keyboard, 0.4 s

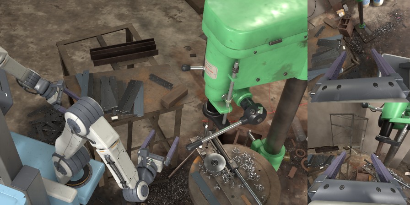R 53 1192 901, 39 7 92, 92 -6 -38, 80. L -298 1351 1166, 68 73 1, -5 6 -100, 80. Camera 2160, 1 75 67, 100 -1 0

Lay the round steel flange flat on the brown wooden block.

R> f26 L> f26
